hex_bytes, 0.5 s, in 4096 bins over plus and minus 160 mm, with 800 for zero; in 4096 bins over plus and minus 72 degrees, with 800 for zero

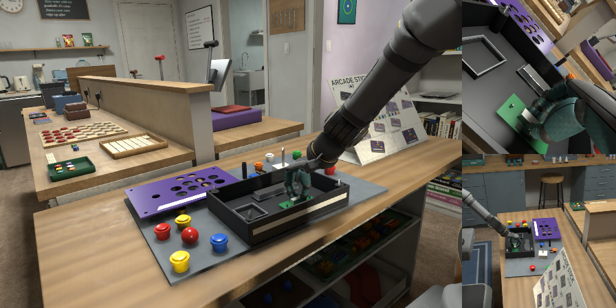R 136 320 621, -1 100 3, -51 -3 86, 11, tips 13 26 105, 21 49 106, 5 49 106. Base. Camera 358, -2 31 95, 100 6 0

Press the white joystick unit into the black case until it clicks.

800800800800800800B478007C18027FA85A80180185F800800800800
